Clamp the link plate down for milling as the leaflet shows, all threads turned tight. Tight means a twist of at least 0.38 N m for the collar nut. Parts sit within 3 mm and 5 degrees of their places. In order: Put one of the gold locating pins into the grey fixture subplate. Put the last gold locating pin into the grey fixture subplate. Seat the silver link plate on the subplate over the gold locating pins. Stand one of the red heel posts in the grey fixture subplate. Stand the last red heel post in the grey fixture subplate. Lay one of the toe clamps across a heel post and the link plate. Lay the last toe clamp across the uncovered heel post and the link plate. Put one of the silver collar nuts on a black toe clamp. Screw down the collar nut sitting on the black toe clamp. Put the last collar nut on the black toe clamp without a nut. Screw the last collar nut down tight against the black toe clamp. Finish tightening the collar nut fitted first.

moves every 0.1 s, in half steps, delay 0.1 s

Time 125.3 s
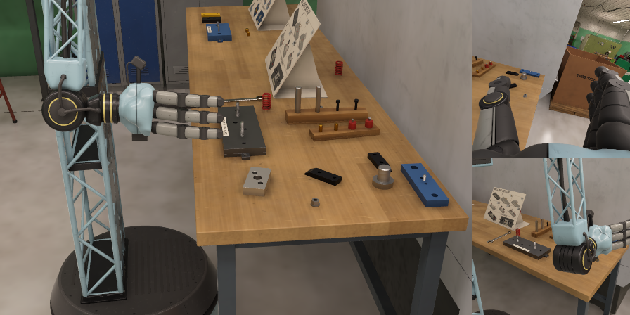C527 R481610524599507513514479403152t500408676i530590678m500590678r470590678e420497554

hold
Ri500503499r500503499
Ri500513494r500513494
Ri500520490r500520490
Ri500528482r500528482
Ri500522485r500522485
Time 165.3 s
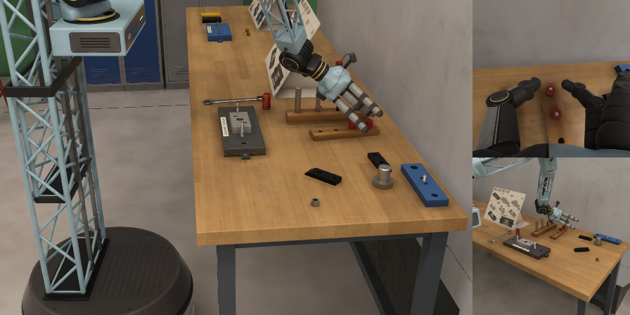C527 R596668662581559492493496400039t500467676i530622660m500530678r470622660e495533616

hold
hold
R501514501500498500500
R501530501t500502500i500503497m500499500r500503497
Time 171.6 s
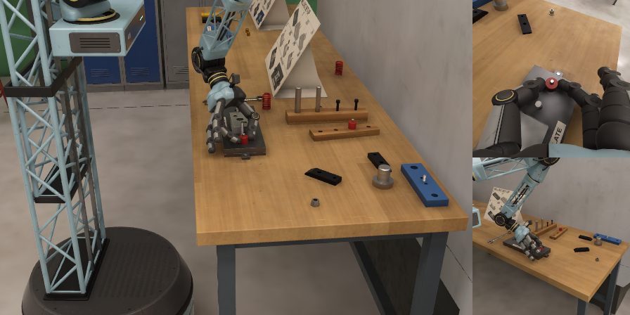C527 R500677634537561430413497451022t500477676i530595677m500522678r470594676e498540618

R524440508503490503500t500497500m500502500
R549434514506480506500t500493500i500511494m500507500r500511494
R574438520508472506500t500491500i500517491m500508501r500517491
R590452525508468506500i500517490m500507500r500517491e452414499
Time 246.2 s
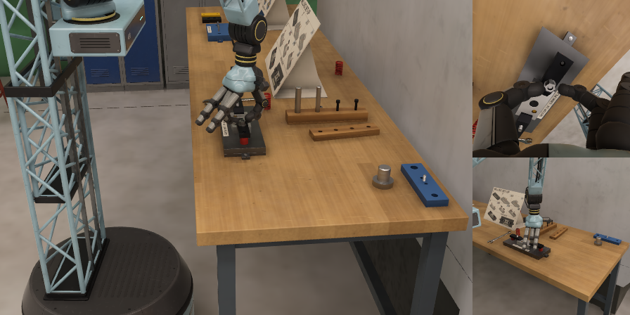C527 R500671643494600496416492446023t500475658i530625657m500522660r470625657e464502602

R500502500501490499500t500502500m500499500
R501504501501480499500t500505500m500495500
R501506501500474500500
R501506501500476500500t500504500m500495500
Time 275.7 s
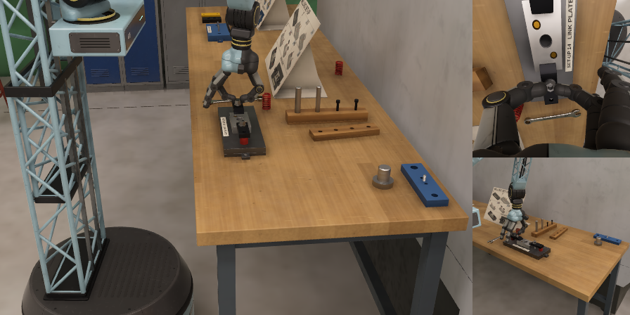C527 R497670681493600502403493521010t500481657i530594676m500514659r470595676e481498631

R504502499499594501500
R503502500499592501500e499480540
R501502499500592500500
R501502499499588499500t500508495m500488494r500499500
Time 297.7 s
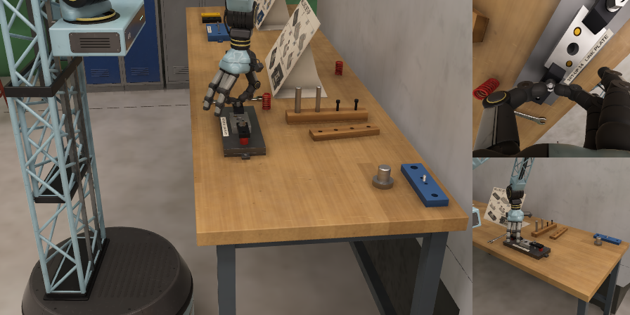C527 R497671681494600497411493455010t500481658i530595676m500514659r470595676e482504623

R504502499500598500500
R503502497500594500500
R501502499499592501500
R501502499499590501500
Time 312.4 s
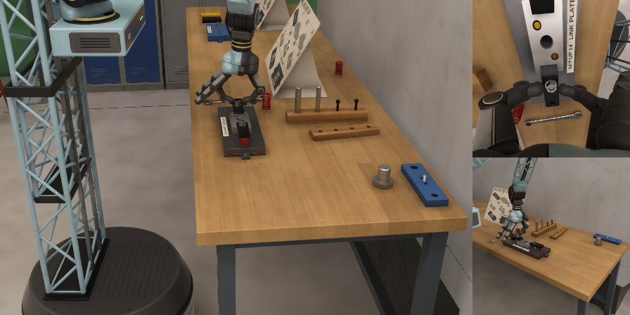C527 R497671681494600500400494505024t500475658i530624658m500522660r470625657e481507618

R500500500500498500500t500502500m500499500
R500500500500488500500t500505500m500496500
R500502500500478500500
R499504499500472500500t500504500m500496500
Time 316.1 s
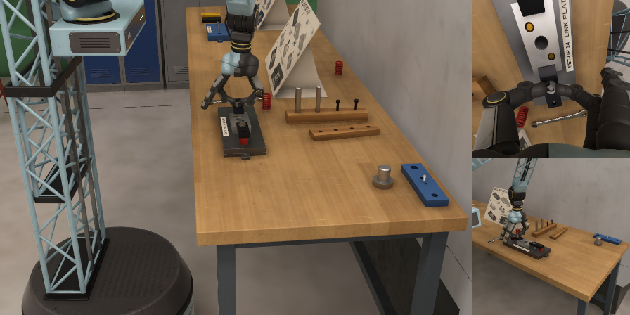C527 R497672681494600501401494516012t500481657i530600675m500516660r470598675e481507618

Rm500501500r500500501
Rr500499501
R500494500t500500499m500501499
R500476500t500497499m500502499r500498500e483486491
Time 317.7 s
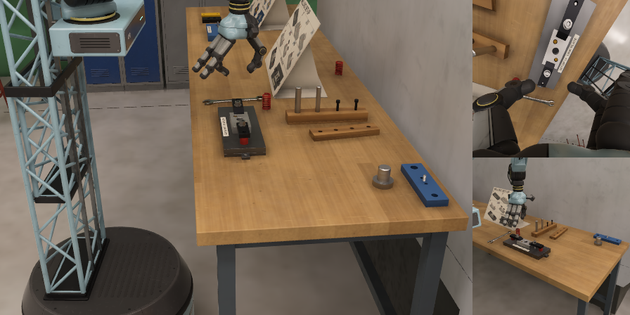C527 R498639672499600499412498453059t500458667i530622659m500541669r470625657e451489605

R503460477501466499500i500504497
R502468479501476499500t500499500r500502498
R502478482500484500500i500502498
R500488489
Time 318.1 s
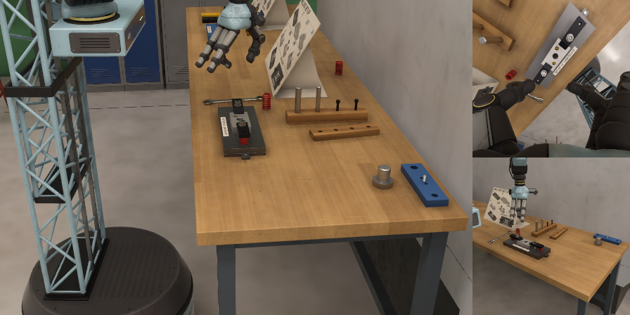C527 R498632668500600500423500437060t500458667i530625657m500541669r470622659e442487601

R502496496500498500500
hold
hold
R500504492500498500500t500502497m500498497r500502498
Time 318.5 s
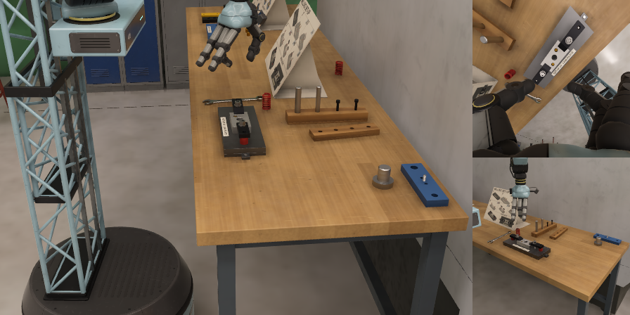C527 R498631667500600500423500436060t500457667i530625657m500541669r470622659e441487600

R501512480500494500500t500505492m500495492
R501522469499490501500t500509491m500492491
R504530463499486501500t500510494m500490494r500503497
R504540460497484500500t500508497m500490498
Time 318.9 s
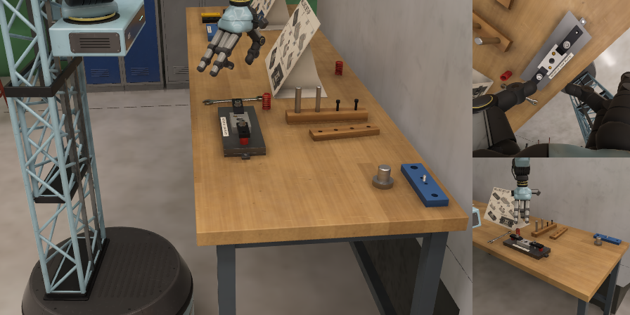C527 R499635661499600499428499431044t500465659i530625657m500533661r470621660e442490596

R504548458497480500500m500494499
R504554455496478501500t500503500m500495499
R504558455496478501500t500503501m500496500
R504562458496476501500t500505501e522548471
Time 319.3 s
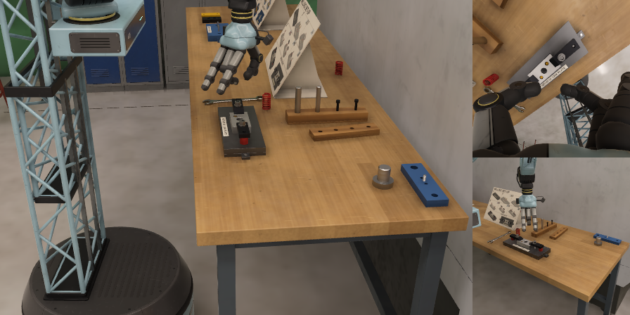C527 R500647652498600497439497421032t500470657i530625657m500525660r470621660e445498591

R501564463497476503500t500504500i500499501m500498499r500503497
R501562469497478503500t500509497i500494505m500490495r500500499
R502558476496480501500t500501500i500500499m500499500r500504496
R502552482496484501500t500501499i500499500m500496499r500504496
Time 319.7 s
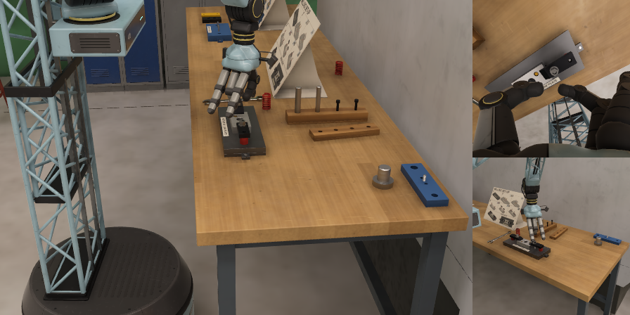C527 R500660645497600495453494412018t500477656i530621660m500519657r470618663e450509586

R500546489497488500500t500498502i500504497m500504503r500503497
R500536492497492500500r500503497
R500526497t500499501r500506494e513524490
R500514500500498500500e506516494
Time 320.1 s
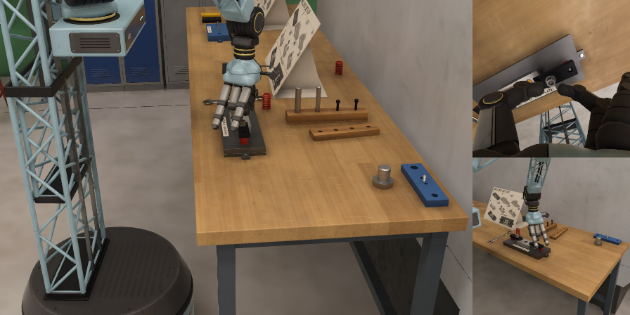C527 R500668643497600493459492409023t500475658i530625656m500522660r470617664e455515584

Re501506499
hold
hold
Rr500506495
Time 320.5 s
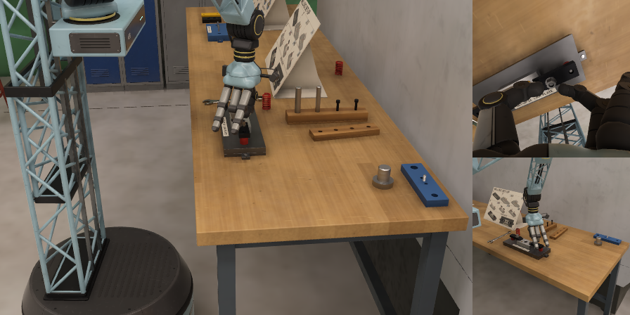C527 R500668643497600493460493409024t500475658i530625657m500522660r470619662e455515584

hold
Rr500503497
Rr500503497
hold
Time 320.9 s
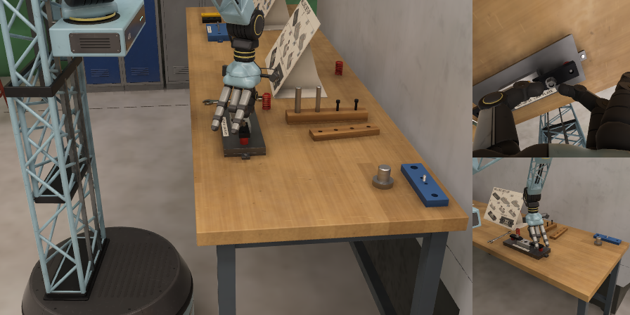C527 R500668643497600493460493409024t500475658i530625657m500522660r470623659e455515584

R500506500
R499512499
R500514497
R501510499
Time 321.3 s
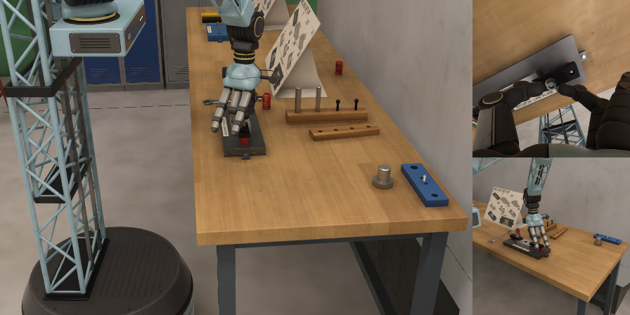C527 R500670643497600494460493409024t500475658i530625657m500522660r470625657e456517583

R500506500
hold
hold
hold
hold
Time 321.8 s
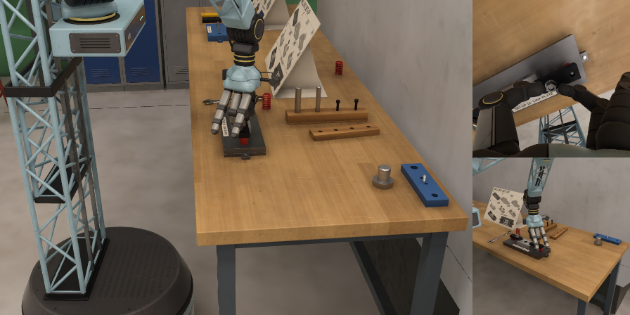C527 R500671643497600494460493409024t500475658i530625657m500522660r470625657e456518583

R500504500t500504500m500496500
R499508499499500499500t500505500m500495500
R500508500499502499500t500505500m500495500
Rt500504500m500495500
R500500500500504500500t500498500m500495500
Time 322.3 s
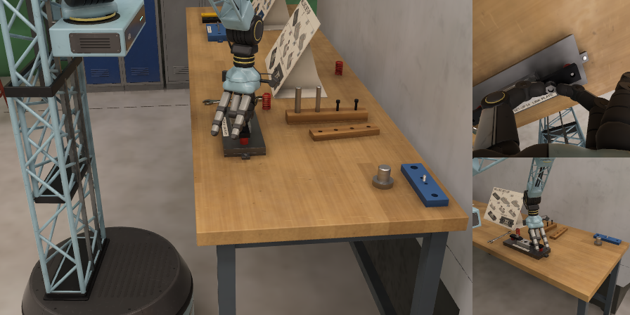C527 R500672643498600493459493409016t500479658i530625657m500518660r470625657e457518584

R499500499500508500500t500505497i500498502m500489494r500497503
R500502500500516500500t500512492i500495505m500478486r500493506
R500502503500524500500t500519488i500491508m500471478
R500502503500530500500i500491507r500492506e500508494
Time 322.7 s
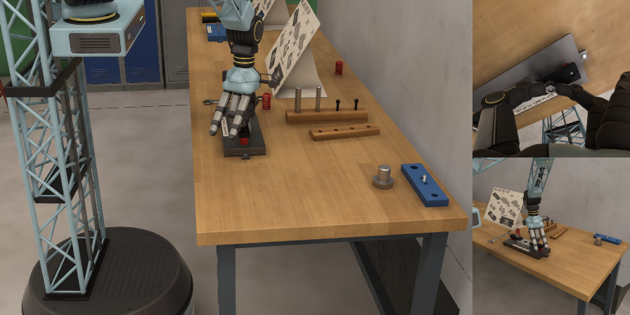C527 R500672643497600493452493413015t500479658i530622660m500517661r470621660e457518584

R499502501500532500500t500521488i500492506m500468478r500492506
R499502501500532500500i500492506r500492506
R499504501500530500500i500492505r500492505
R499504501500520500500i500492505r500492505
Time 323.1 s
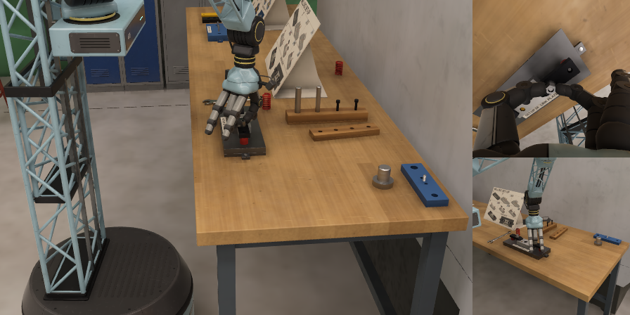C527 R500672643496600494434493426014t500480658i530612667m500517661r470612667e456519583

Ri500494504r500492505
Ri500493504r500492505
Rt500519488r500492505
R499504501499502501500i500497502r500494503
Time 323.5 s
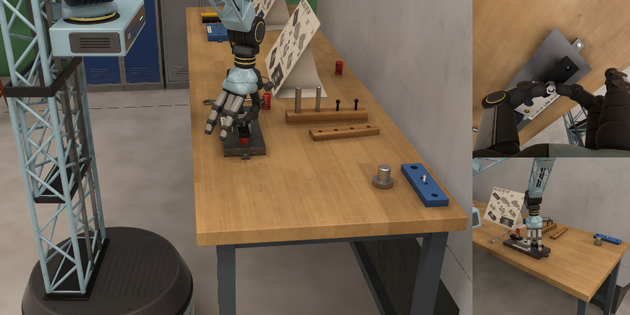C527 R500672643496600495429493430014t500480658i530603673m500517660r470603673e456519583

R499504501499516501500i500497501
R499504501500530500500
R500504500500538500500i500499500r500498501
R500502500499538501500i500497501r500497501e502506496
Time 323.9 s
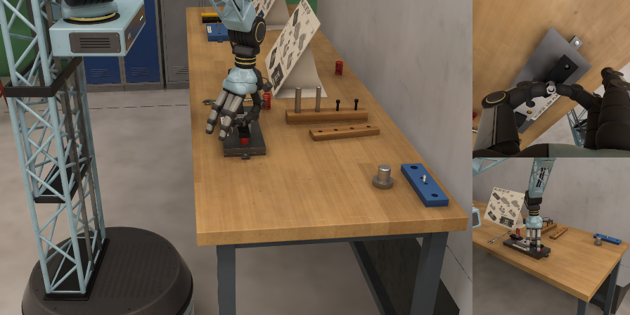C527 R500672643495600496421494439014t500480658i530599675m500517661r470598675e456519583

R500504500499540501500
R499504501500540500500i500496502m500467477
R499504501500540500500
R500504500499538501500
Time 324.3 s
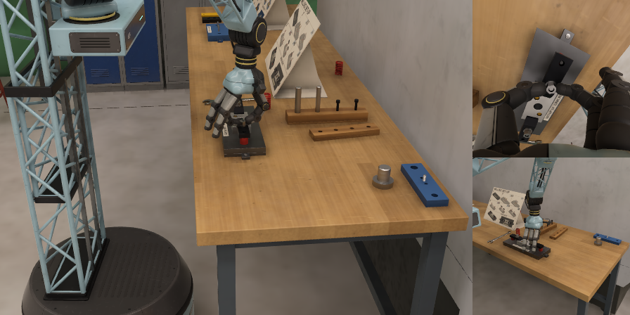C527 R500672643494600497408494462015t500480658i530596676m500518661r470595676e456519582

R500504497499526501500
hold
hold
R500500500500500500500t500515492m500474483
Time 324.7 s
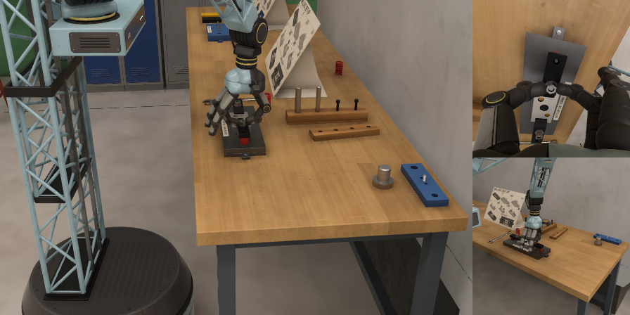C527 R500672643494600497403493476014t500480658i530595676m500518661r470595676e456519583

R500496500500498500500t500505497m500490495
R500496500t500499500m500500501
R500494500500498500500m500501500
R500494500500498500500t500499500
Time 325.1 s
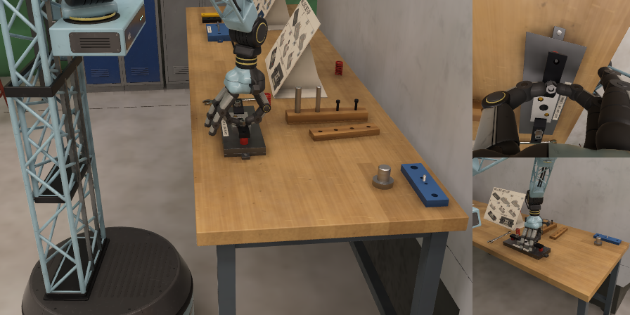C527 R500672643494600497403493475015t500479658i530595676m500517662r470595676e456518583

R500496500500496500500t500498500m500502499
R500498500t500496500m500503500
R500498500t500495500i500510495m500506499r500510495
Rt500497500i500517491m500504499r500517491
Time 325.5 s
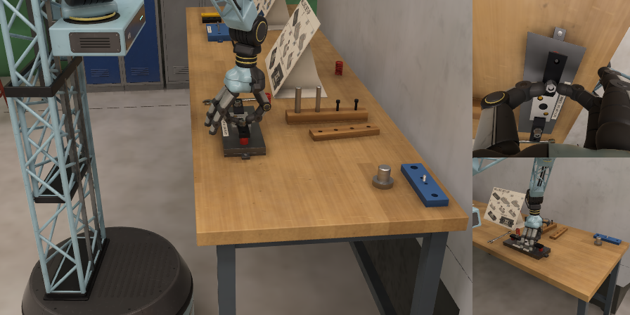C527 R500671643494600497404493473020t500477658i530595676m500520662r470595676e455518583

Rt500499500i500521487r500520488
Ri500518487m500500499r500516489
Ri500513490r500514489
Ri500509493r500510492
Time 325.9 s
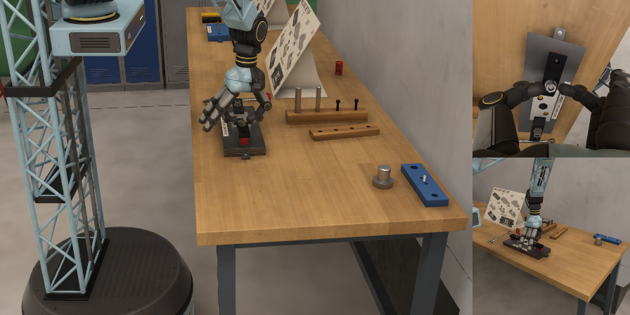C527 R500671643494600497404493473025t500475658i530617663m500523660r470615664e455518583

Ri500505496r500507495
Ri500502498r500504497
hold
hold
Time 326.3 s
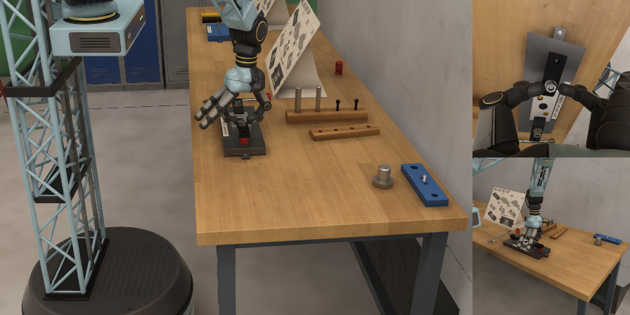C527 R500671643494600497404493473025t500475658i530623659m500523660r470625657e455518583

R500502500501510501500t500504500m500496500
R500502500501522501500t500505500m500495500e496508493
R501504499500526500500m500495500
R500504500500524500500t500504500m500495500
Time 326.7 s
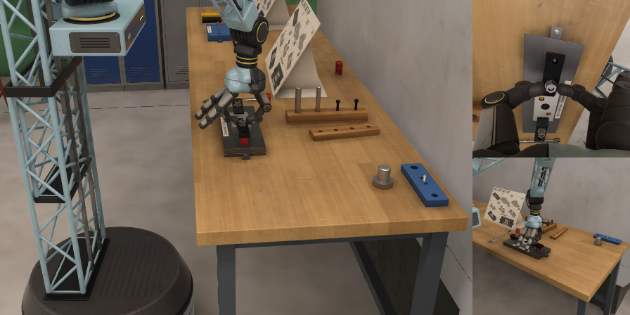C527 R500672643493600499401493484017t500479658i530622660m500519660r470625657e455519582

R500502500500518500500t500503500m500495500
R500502500500510500500t500501498m500495497r500499501
R500500500500506500500t500509494i500499500m500483490r500495504
R500500500500506500500t500516489i500496504m500473481r500493506
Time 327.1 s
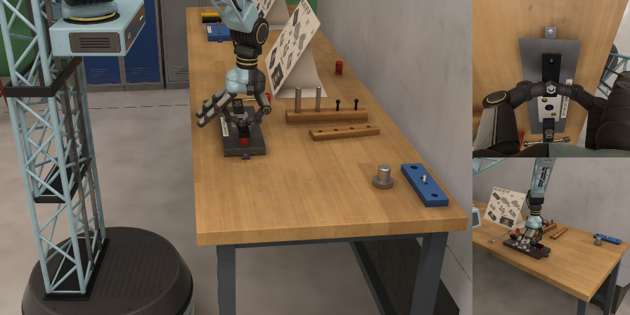C527 R500672643493600499400493494014t500479658i530621660m500517660r470624658e455519582

R501500501500516500500t500518488i500493506m500471480r500493506
R500500500500528500500t500520488i500493505m500470480r500492506
R500502500501534501500i500493505r500492506
R501502501501534501500i500493505r500492506
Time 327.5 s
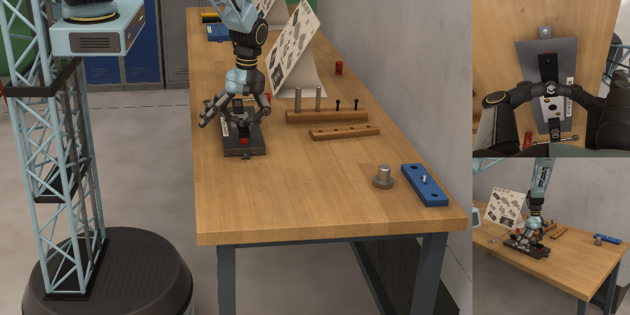C527 R500672643494600501401494510012t500480658i530612667m500516659r470614665e455518582

R501504501500534503500i500493505r500492505e501504499
R500504500499534501500i500494504r500492505
R500504503499522501500i500497502r500493504
R500504503499510501500t500520487i500501500r500493504
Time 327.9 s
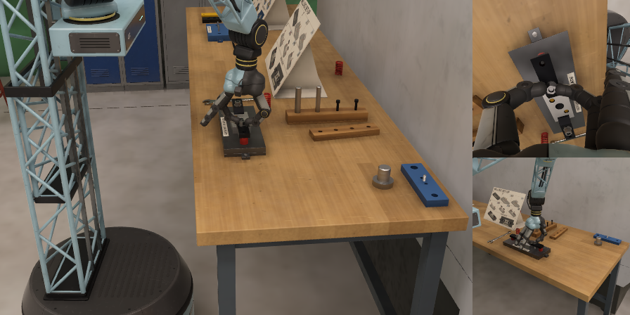C527 R500672643494600502405494530013t500480658i530605672m500517660r470605671e454517582

R500504503500504503500i500500499r500494503
Ri500501499r500495503
Rr500496502
R500504503499504501500
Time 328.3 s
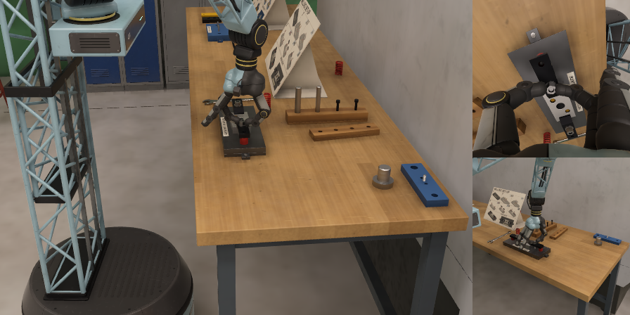C527 R500672643494600502405493531013t500480658i530602674m500517660r470599675e454517582

R500504503499514501500
R501504504500524503500
R501504504500532503500r500498500
R501504504500530503500e503506497
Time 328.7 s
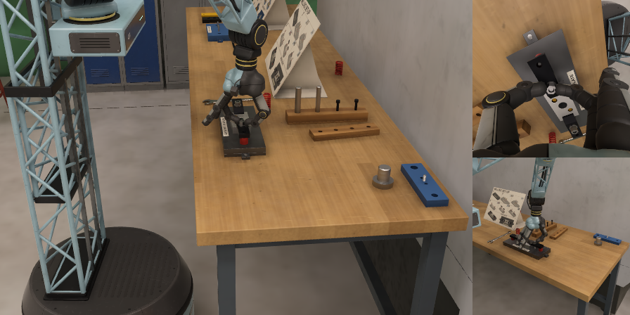C527 R500672643494600503410493543014t500480658i530602674m500517660r470597676e454517582

R501504504499520501500
Rr500499501
hold
hold
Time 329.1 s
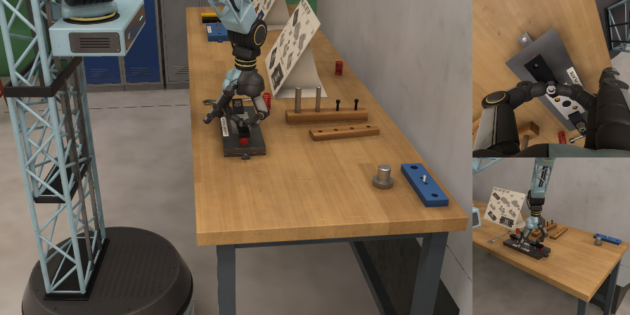C527 R500672643495600503414494550014t500480658i530602674m500517660r470595676e454517582

R500500503t500511494i500503498m500483492r500499500
R500496503503498503500t500500499i500501500m500499500r500500499
R501496501t500499500r500501499
R501496501500498503500m500501500
R501496501499498501500t500499499
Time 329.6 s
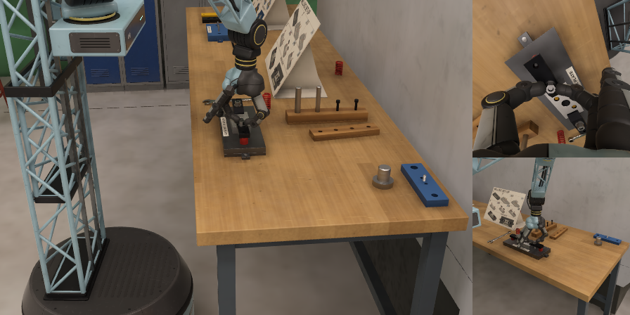C527 R500672643494600504413493549016t500478659i530602674m500518661r470595676e453517582

R501496501m500501499r500502499
R500498500500498500500t500495499i500505497m500504499r500507497
R501498499500496500500t500496500i500513491m500505499r500515492
R500500500500492500500t500498500i500516488m500504500r500517490
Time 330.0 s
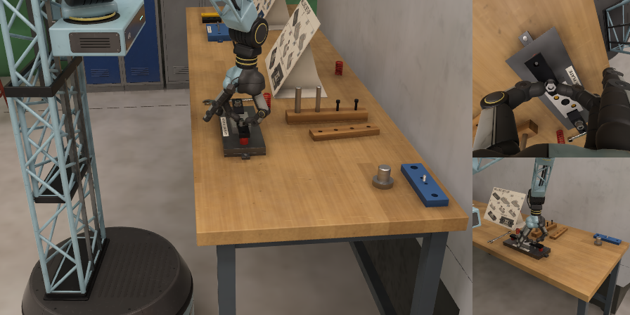C527 R500671643494600503413493548021t500476658i530605672m500520660r470599674e454516582

R500500500500490500500i500514490r500516490
R499500499500492500500i500511491r500514490
Ri500507494r500511492
Rr500508494
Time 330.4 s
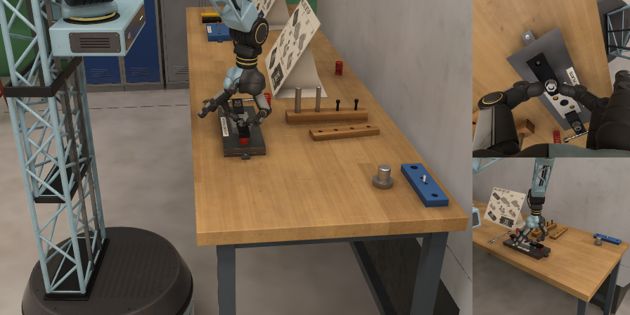C527 R500671643494600503410493543024t500475658i530621660m500523660r470618662e453516582

Ri500503498
hold
Rr500501498
Rr500502498
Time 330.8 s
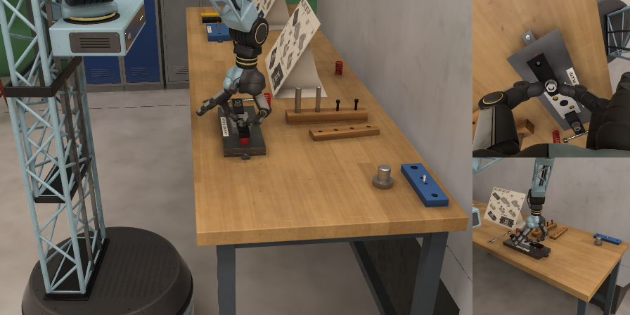C527 R500671643494600503410493543024t500475658i530624657m500523660r470623659e453516582

Ri500502498r500503497
R500500500500496500500t500502500i500502498m500499500r500503497
R500502500500480500500t500505500m500495500r500503497
R500502500500464500500
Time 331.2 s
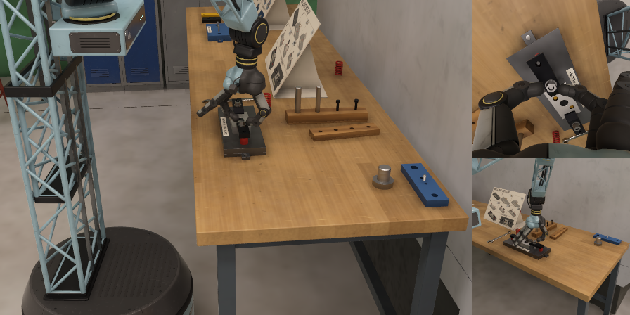C527 R500671643494600503409493541023t500476658i530623659m500523660r470621660e454517582

R500504500500456500500t500504500m500495500
R499504501500454500500t500503500m500495500e503512494
R499504501500452500500t500499500m500501500
R500504500500456500500t500505497i500500499m500490495r500502498
